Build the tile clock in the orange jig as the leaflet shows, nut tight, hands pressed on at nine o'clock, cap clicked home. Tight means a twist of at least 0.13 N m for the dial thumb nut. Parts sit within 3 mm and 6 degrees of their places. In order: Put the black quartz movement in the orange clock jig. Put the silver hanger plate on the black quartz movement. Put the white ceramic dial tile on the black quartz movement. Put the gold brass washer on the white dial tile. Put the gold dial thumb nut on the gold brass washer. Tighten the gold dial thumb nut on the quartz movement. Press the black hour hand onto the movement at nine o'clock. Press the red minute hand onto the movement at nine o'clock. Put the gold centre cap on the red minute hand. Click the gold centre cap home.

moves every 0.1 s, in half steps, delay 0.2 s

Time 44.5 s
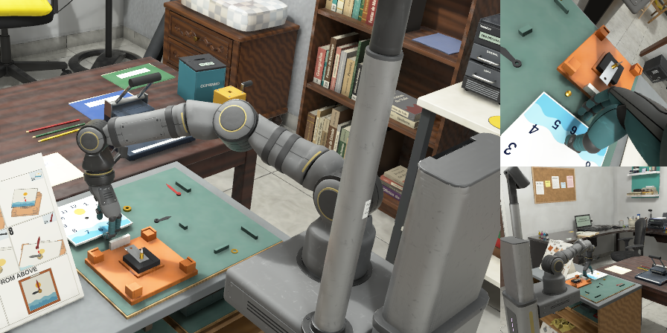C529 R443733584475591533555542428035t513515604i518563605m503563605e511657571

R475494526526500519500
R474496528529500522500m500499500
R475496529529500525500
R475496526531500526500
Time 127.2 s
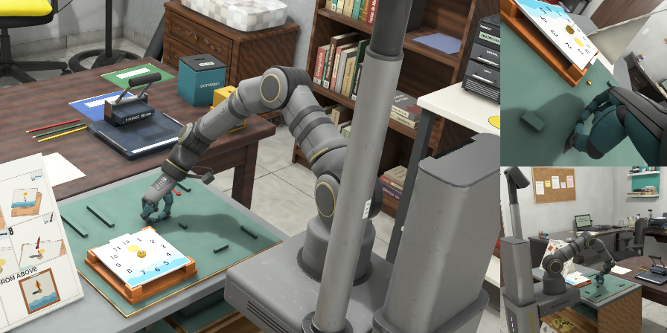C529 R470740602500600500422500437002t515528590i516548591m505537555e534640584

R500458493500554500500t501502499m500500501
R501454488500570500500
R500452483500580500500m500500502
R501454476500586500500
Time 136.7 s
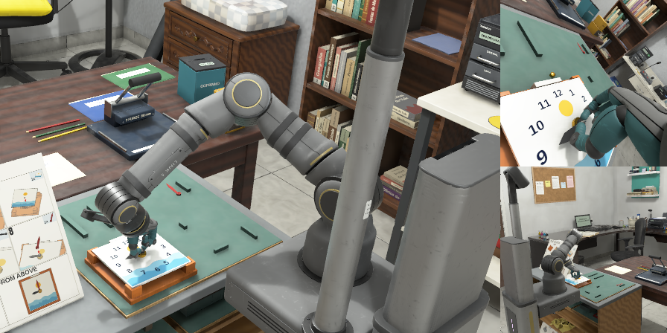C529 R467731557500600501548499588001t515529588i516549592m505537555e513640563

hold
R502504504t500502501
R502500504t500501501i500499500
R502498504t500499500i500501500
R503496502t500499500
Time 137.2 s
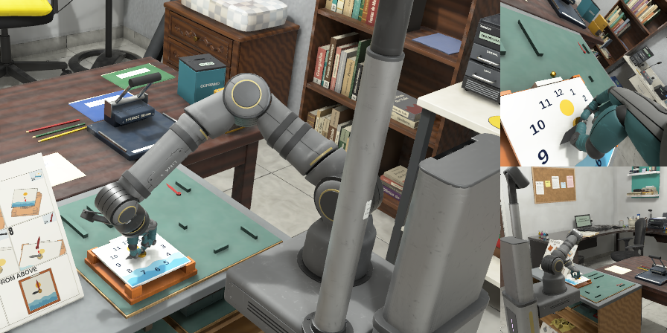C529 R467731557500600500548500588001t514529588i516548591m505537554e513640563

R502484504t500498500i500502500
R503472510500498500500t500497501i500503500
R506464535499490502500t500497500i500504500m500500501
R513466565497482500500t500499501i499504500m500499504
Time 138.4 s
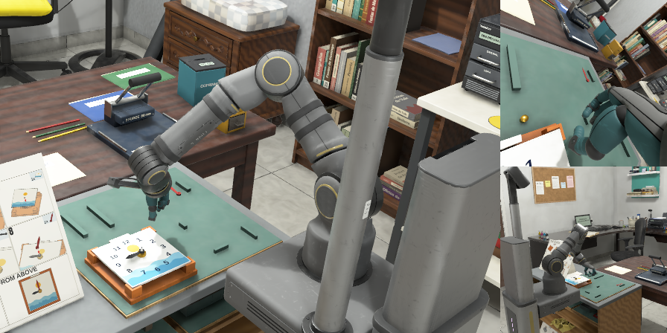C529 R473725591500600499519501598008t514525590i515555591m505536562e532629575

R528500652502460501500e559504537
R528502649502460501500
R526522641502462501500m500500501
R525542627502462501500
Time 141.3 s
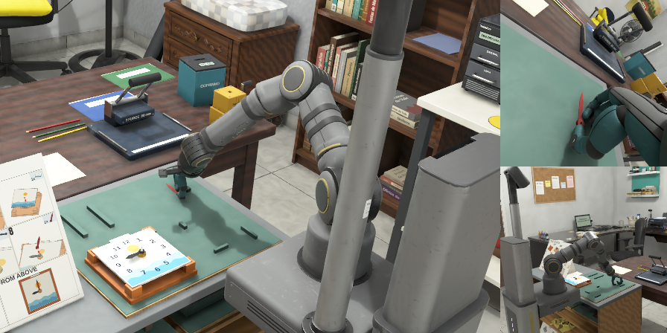C529 R481741634500600500473500596007t514526591i515554592m505536562e544640589

Rt500502500i500497500
Rt500505500i501495500
Ri501495500
Rt500501500i501495500
Rt500498500i500498500
Rt500500498i500498498m500500499
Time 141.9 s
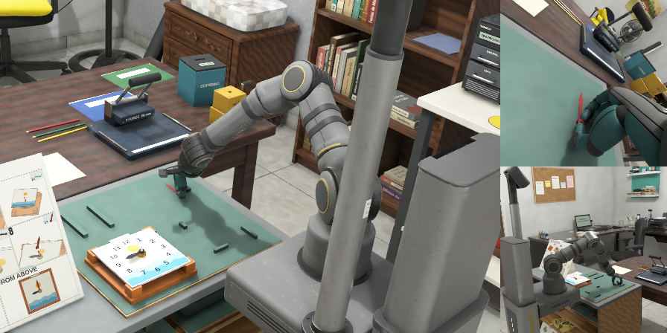C529 R481741634500600500473500596001t514529591i516549592m505536562e544640589

R500502500t500503498i500497498m500500497
Rt501504498
Rt501504499m500500497
Ri501497499m500500497
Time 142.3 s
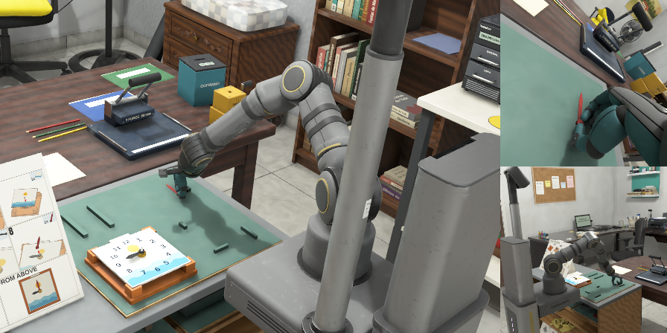C529 R481741634500600500473500596001t514528590i515548591m506536560e544640589

hold
Rm500500497
hold
R500500500
R500494500m500501498
R500484500
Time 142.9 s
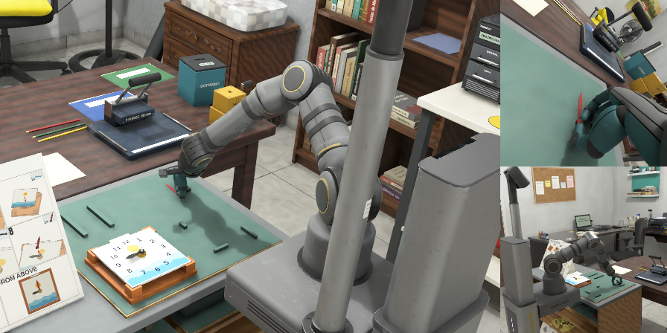C529 R481741634500600500473500596001t515528590i516548591m506537555e544640589

R500474500
R500464497
R497446488
R495426474500498500500
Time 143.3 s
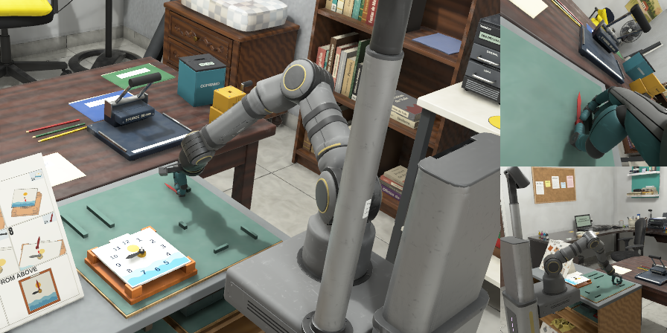C529 R481739634500600500473500596001t515529590i516548592m506538554e545638588

R489422442
R484430408498496499500
R479452381
R477472365e487458458
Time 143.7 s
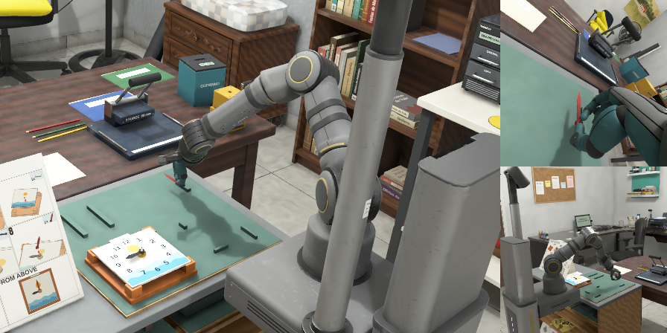C529 R480728629499600500473500596001t515529590i516548592m506538554e546629583

R476488356500498500500e481470463
R477496355500496500500
R476498353
R476498353
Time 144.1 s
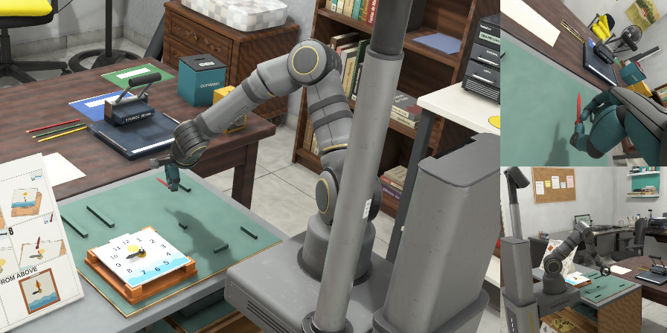C529 R476723608500600500471500596001t515529590i516548592m506538554e544623576

R474498355498498499500
R477498355498496499500
R474498355
R475500358500496500500
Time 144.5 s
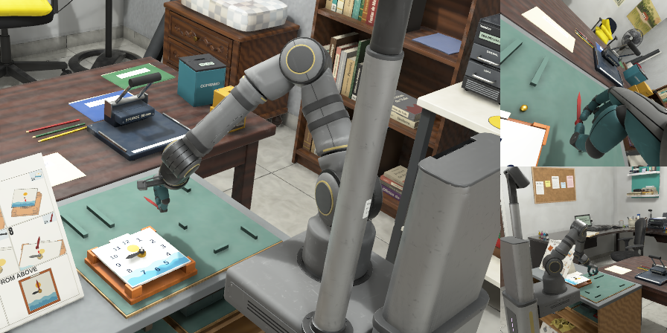C529 R472723585500600500470500595001t515529590i516548592m506538554e537622571

R480506377e448518476
R485512404e455522483
R492510438
hold
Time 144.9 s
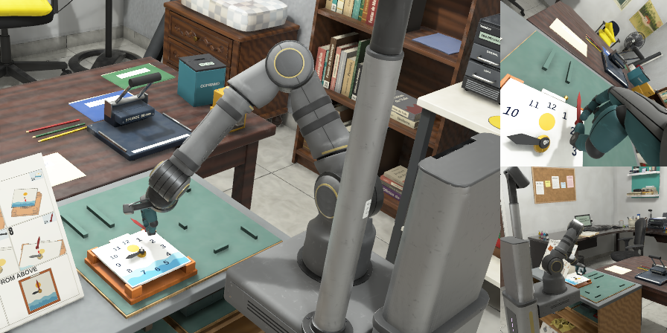C529 R468723563500600500468500595001t515529590i516548592m506538554e529624566

R498502489
hold
hold
hold
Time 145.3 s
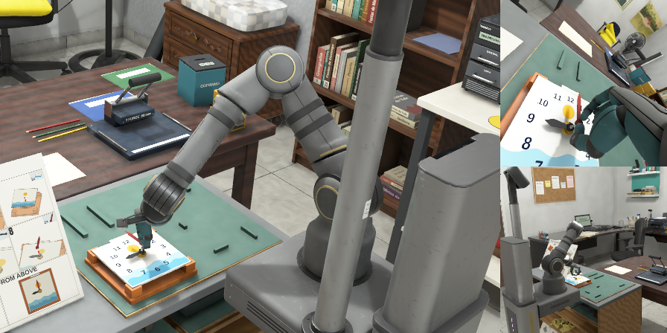C529 R467725558500600500468500595001t515529590i516548592m506538554e527625566

R500500503500502500500
R500502503500506500500
R500506503500508500500
R500508503
R500510503
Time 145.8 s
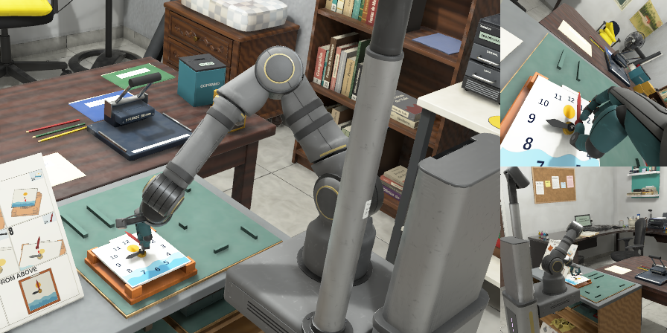C529 R467725558500600500470500595001t515529590i516548592m506538554e526626566

R502512501t501504498i500496498
R502514501
R502514501
R500510500
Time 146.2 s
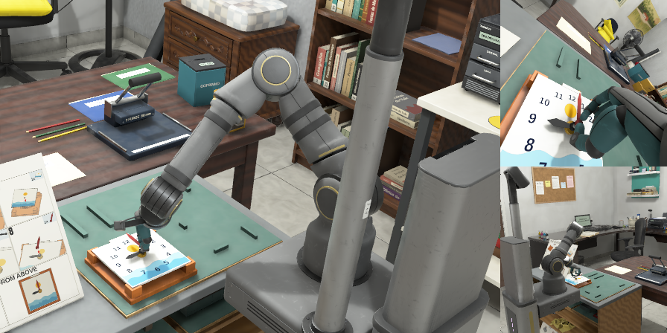C529 R467727558500600500471500596001t515528590i515548592m506538554e525627566

hold
hold
hold
R500500503500488500500
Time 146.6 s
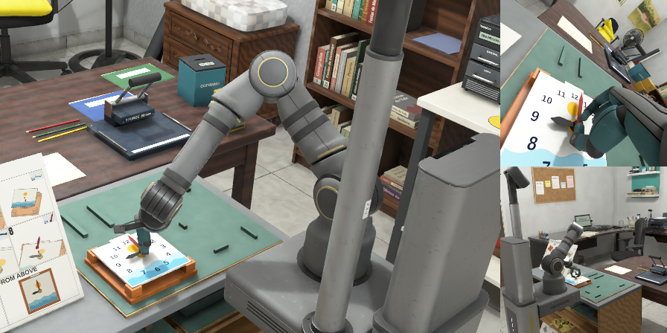C529 R467728558500600500471500596001t515528590i515548592m506538554e524628566

R500502503500478500500
R500504503500478500500
R502508501
R502510501
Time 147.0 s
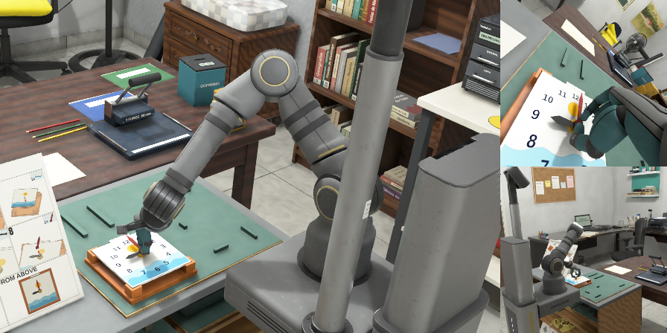C529 R467728558500600500464500593002t515528590i515548592m506538554e526627566

R502514501
R500514503
R499516502
hold
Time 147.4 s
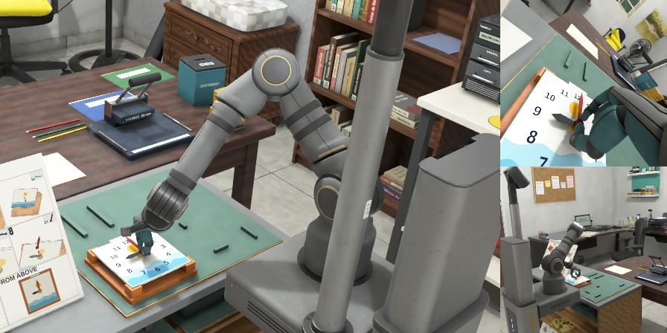C529 R467729558500600501461499592002t515528590i516548591m506538554e526627566

hold
hold
R500506500t500503500i500497500
R500500500t500501500i500499500
R502498501t500499500i500501500
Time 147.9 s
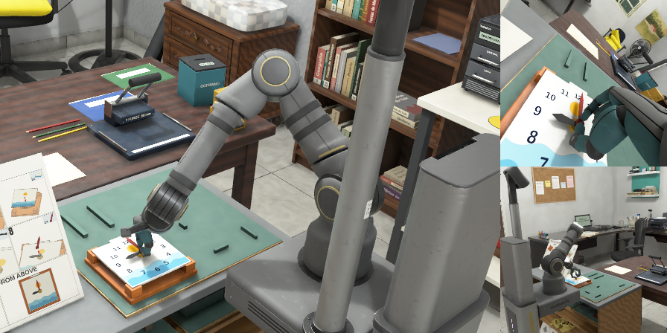C529 R467729558500600501461499592002t515527589i516547590m506538554e525627566

R502496501
R500488503498496499500t500497500i500502500
R498480506498488499500t500497500i500503500
R494476518498470499500i499505501m500499503
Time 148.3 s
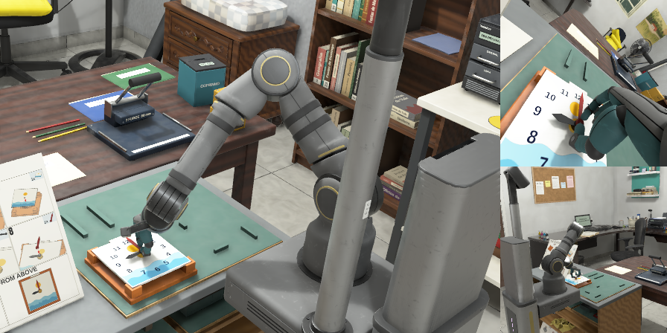C529 R467729558500600500461500592004t515526589i516549590m506538554e526627566

R488476529498450499500t500499501m500500505
R483482542500432500500i499503501m500500505e554476521
R480488550500422500500m500500505e555484529
R477494553499418502500i500501500
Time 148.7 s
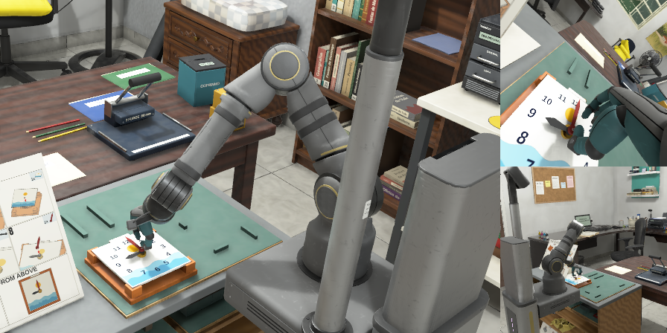C529 R465725561501600500442501581008t515524590i515553591m506537558e532623567

R477498557499416502500m500500503
R477500557499416502500
R478500556500418500500
R481504548500428500500
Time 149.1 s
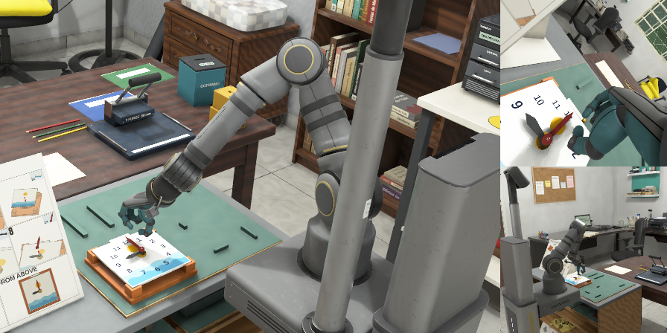C529 R462725570501600499412501548009t515524590i515554591m506537562e539622572

R485506539499438502500
R485506534499448502500
R483504532500450503500
R481510536500440503500e441512465
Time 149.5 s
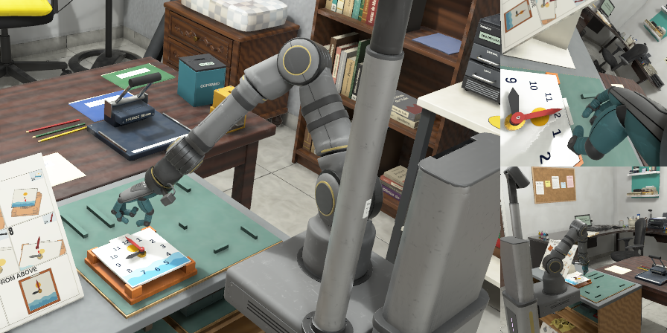C529 R459726577501600499401502513009t515524590i515554591m506537562e537621570

R482522537499430502500
R487538533500422500500
R493548525500422500500
R500550517500432500500
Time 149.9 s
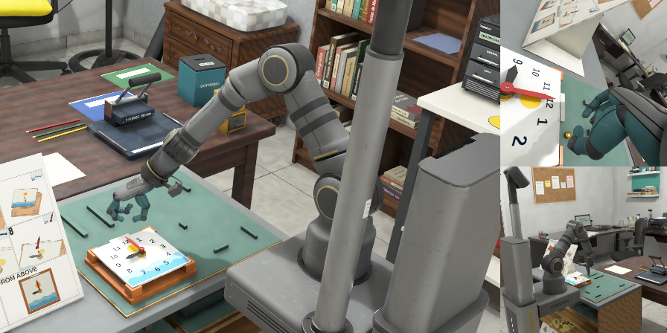C529 R456729582500600500402500478009t515524590i515554591m506537562e529625567

R503546510498446499500
R502530504
R502516501500484500500
hold
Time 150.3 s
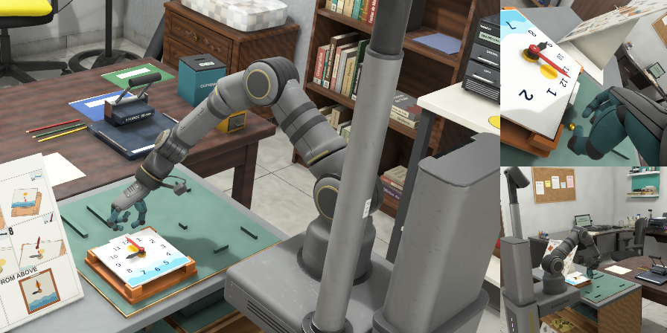C529 R456736584501600499415500448009t515524590i515554591m506537562e524634572

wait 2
Rt500501500i500499500
R500502500
R499506502t499500500
R499510502t500501500i500499500
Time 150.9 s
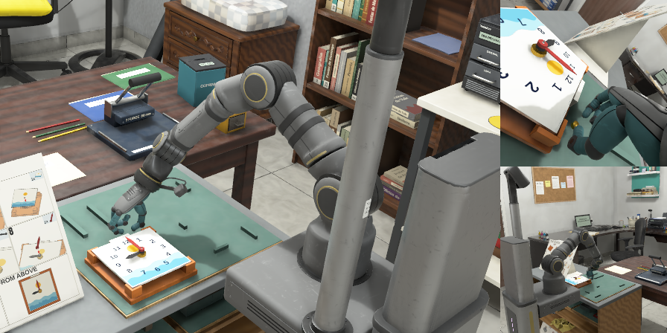C529 R456737584500600500416500446008t515525590i515554591m506537562e524635573

R500510500t500504499i500497499m500500498
R500510500m500500497
R500510500t500500501i500501501m500500501
R502512501t500498501i500502501m500500502
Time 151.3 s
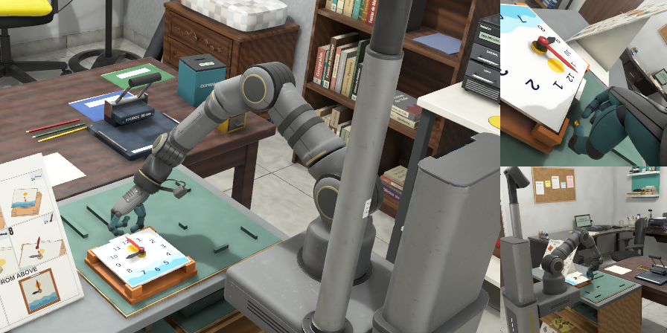C529 R455739584500600500416500446005t515527590i515552591m506537561e523636573

R502512501
R502512501
R500512500
hold
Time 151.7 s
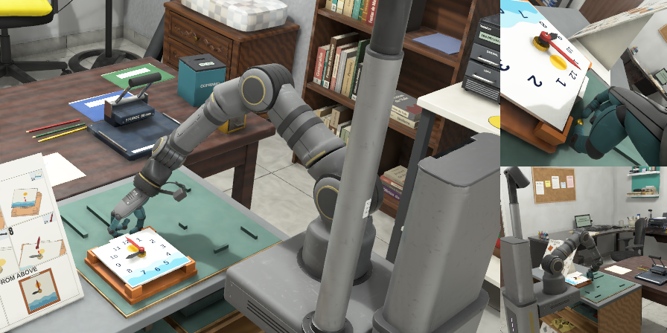C529 R455741584500600500416500446006t515526590i515553592m506537562e523637574

hold
R502498501
hold
Ri499500501
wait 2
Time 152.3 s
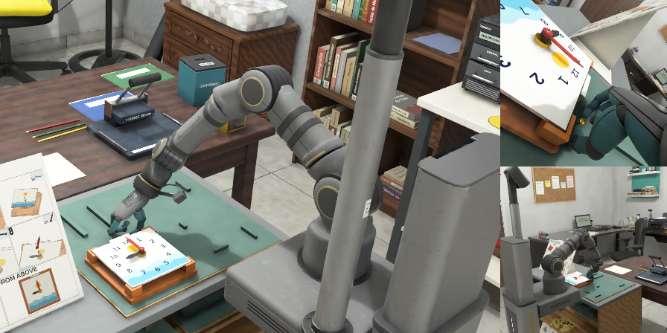C529 R455741584500600500416500446007t515525590i515553592m506537562e523638574

hold
Rt500504500i500496500
Ri501495500
Rt500504500i501495500
Rt500503500i501495500
Rt500500499i500498499m500500499
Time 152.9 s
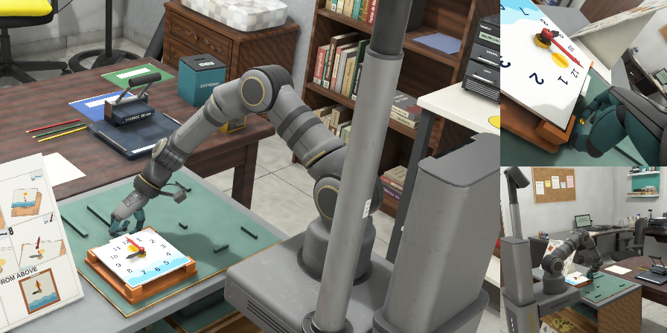C529 R455741584500600500416500446002t515528591i515549592m506537562e523638574

R502502501t500502498i500497498m500500497
hold
Rt501504498i501496498m500500497
R500500500m500500497
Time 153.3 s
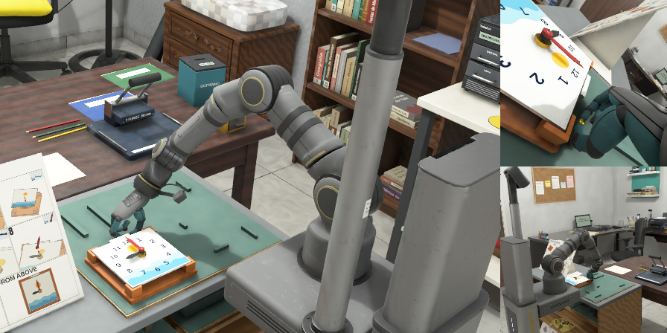C529 R455741584500600500416500446002t515528590i515548591m506537560e523638574

hold
Rt500504499m500500497
hold
hold
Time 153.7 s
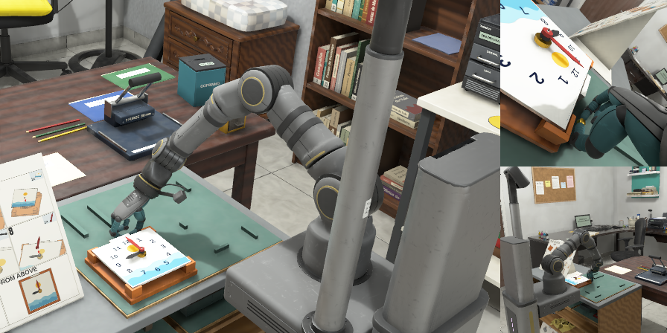C529 R455741584500600500416500446001t515528590i516548591m506537557e523638574

R502492501502500501500m500500498
R502482501
R500472500
R502464497
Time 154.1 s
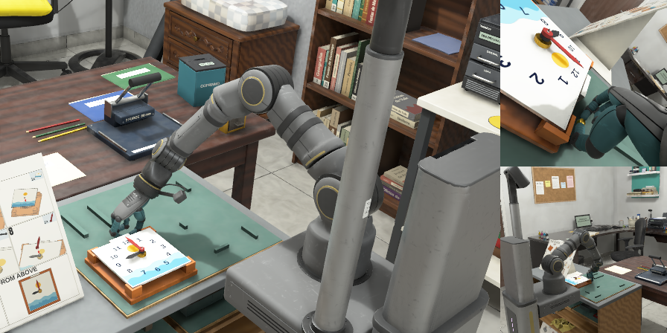C529 R455741584500600500416500446001t515529590i516548591m506537554e523637574

R507446488
R513428472
R525424444
R537434415
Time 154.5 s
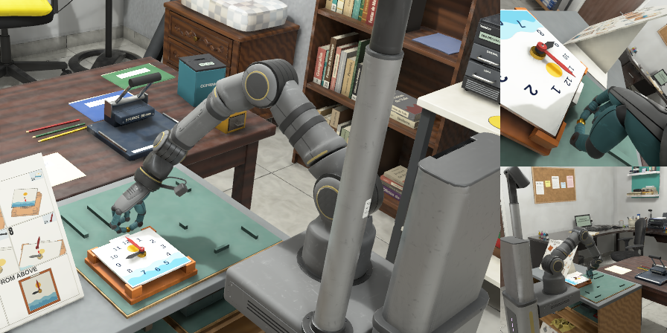C529 R456733582500600501416500446001t515529590i516548591m506537554e525631571

R548456393
R551476386
R546496399
R535508424
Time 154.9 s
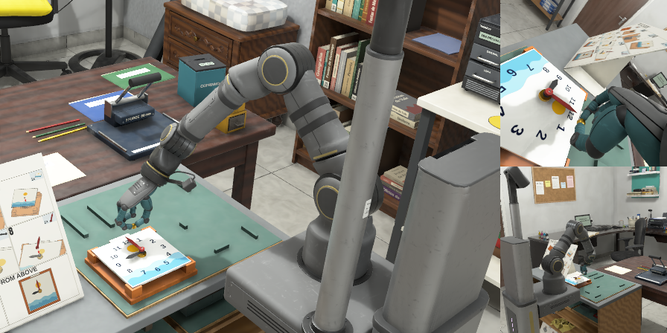C529 R462725568499600501416500446001t515529590i516548591m506537554e532620564

R522510454
hold
R506504492
hold
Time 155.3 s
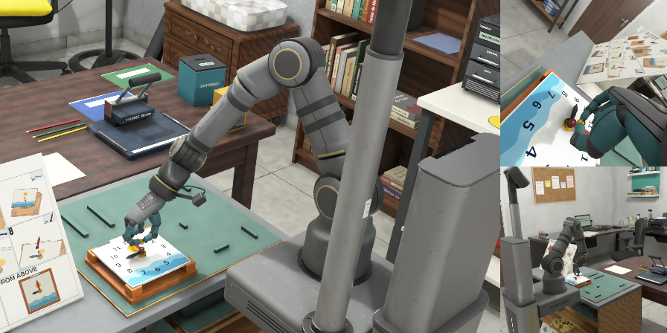C529 R467726558500600501416500446001t515529590i516548591m506537554e535618562

hold
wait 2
R499502502
R499504502
R499508502
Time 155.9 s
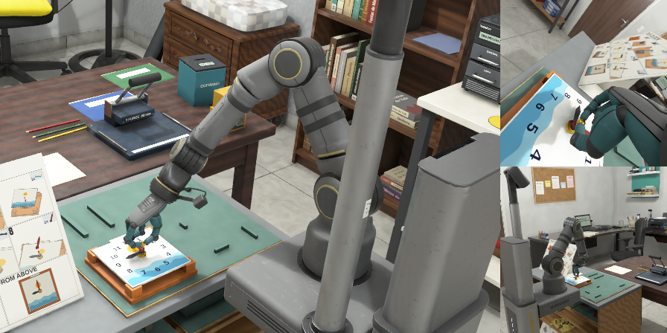C529 R467726557500600500416500446001t515529590i516548591m506537554e535618563

R500510500
hold
hold
hold
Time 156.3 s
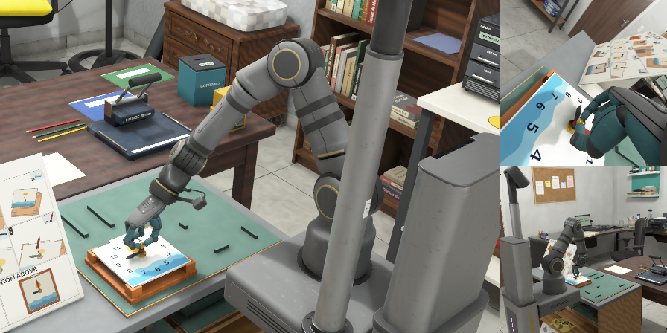C529 R467727557500600500416500446001t515529590i516548591m506537554e534619563

hold
hold
Rt501503499i500497499
Rt500501500i500499500
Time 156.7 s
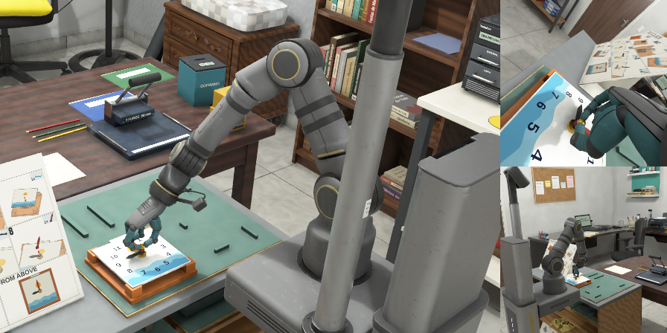C529 R467728557500600500416500446001t515529590i516548591m506537554e534619564

Rt500499500i500501500
Rt500499500i500501500
Rt500498500i500502500
Rt500497500i500503500
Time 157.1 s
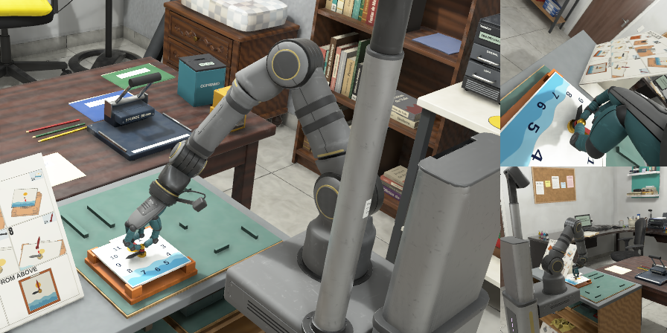C529 R467728557500600500416500446003t515528590i515549592m506537554e534619564

Rt500496500i500503500
Rt500498500i500503500m500500502
Ri499502500m500500505
R500496503m500499506
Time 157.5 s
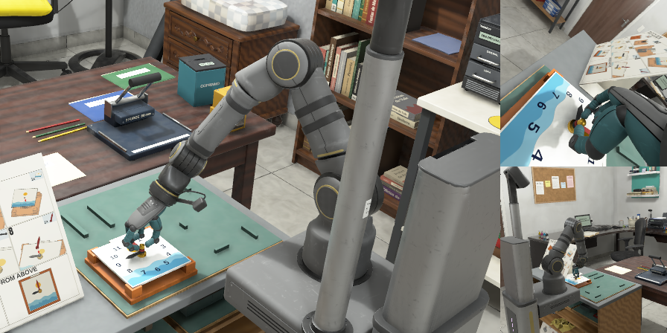C529 R467728557500600500416500446007t514524590i515552592m506537554e534619564

Rm499500505
R499492502m499500503
R499488502m500500502
R499484502
